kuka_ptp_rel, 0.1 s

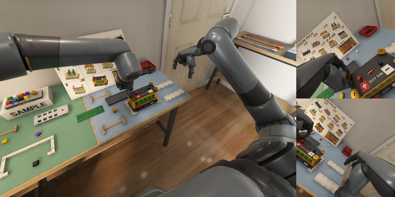R joints 9 61 17 124 65 -90 17, 514 -383 178, 1 1 -100, 99 16 1, 53, tips 17 -1 124, 28 93 126, 6 44 75, -13 40 67. L joints 110 26 -96 81 -103 70 -90, 559 -110 100, 0 0 -100, -99 -14 0, 8, tips 17 -28 124, 25 -63 126, 6 -43 74, -13 -40 67. Torso joints 551. Base. Camera 124 -32 504, 63 -27 -73, -40 -92 0

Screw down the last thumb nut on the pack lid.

R: PTP_REL {A1 -0.03, A2 0.00, A3 0.06, A4 0.08, A5 0.01, A6 -0.03, A7 0.03}
R: GRIP(52.6)
L: PTP_REL {A1 -0.15, A2 0.53, A3 0.11, A4 0.49, A5 -0.19, A6 -0.89, A7 -1.22}
L: GRIP(0.0)
L: SET_thumb({thumb_x 1.0, thumb_y -8.6, thumb_z -3.0})
L: SET_index({index_x 0.1, index_y 9.4, index_z -4.2})
L: SET_middle({middle_x 0.0, middle_y 0.6, middle_z -2.4})
L: SET_ring({ring_x 0.2, ring_y 0.0, ring_z -2.6})
